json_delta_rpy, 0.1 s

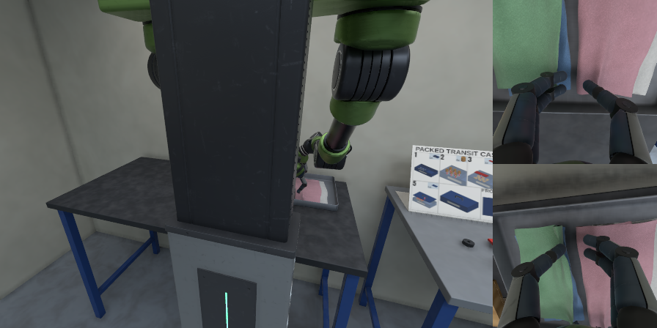R 726 -67 43, 22 11 -97, 2 -99 -11, 26, tips 0 -22 145, 12 21 147, -12 21 147. L 532 -76 40, 17 -5 -98, -1 -100 5, 24, tips 0 21 145, 12 -20 146, -12 -20 146. Base. Camera -477 -129 577, 89 26 -38, 28 -96 1

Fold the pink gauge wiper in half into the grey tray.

{"right": {"position": {"x": 0.0, "y": 0.1, "z": 9.4}, "grip": 0.21}, "left": {"position": {"x": 0.0, "y": -0.1, "z": 10.2}, "grip": 0.21}}
